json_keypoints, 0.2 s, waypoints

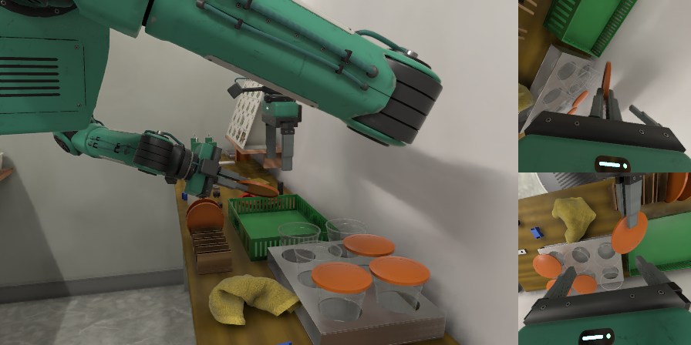R 510 39 275, 1 0 -100, 28 96 1, 110. L 466 119 206, 90 -20 -38, 43 32 84, 6. Base. Camera 45 -685 452, 49 84 -23, 87 -50 0
{"right": {"points": [509.2, 38.7, 395.0, 491.6, -23.0, 274.6, 528.5, 101.6, 275.5]}, "left": {"points": [357.5, 142.9, 251.9, 471.3, 123.4, 216.8, 460.2, 115.1, 195.0]}, "base": [0.0, 0.0, 0.000]}

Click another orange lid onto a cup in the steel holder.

{"right": {"points": [513.0, 49.0, 395.0, 495.3, -12.6, 274.5, 532.5, 112.0, 275.5]}, "left": {"points": [355.7, 127.8, 240.2, 472.4, 104.6, 219.6, 464.0, 98.6, 195.5]}}
